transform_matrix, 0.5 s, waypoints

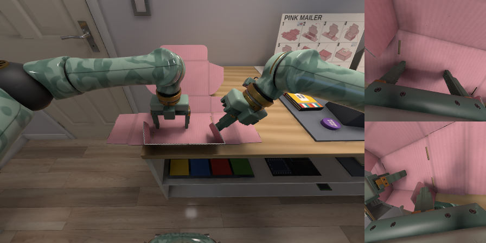R 462 -117 905, 2 48 -87, 1 -87 -48, 0. L 504 37 865, 1 0 -100, 0 -100 0, 95. Base. Head 0 49. Camera 219 0 1207, 66 0 -75, 0 -100 0
right matrix: 1.000 0.008 0.018 0.462 -0.002 -0.875 0.485 -0.117 0.020 -0.485 -0.874 0.905; gripper: 0.000
left matrix: 1.000 0.001 0.007 0.504 0.001 -1.000 0.000 0.037 0.007 0.000 -1.000 0.865; gripper: 0.095
base: 0.000 0.000 0.000
head: -0.002 0.849

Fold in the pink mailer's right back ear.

right matrix: 0.995 0.011 0.095 0.512 -0.049 -0.787 0.615 -0.197 0.081 -0.616 -0.783 0.907
left matrix: 1.000 0.000 0.000 0.504 0.000 -1.000 -0.013 0.037 0.000 0.013 -1.000 0.856
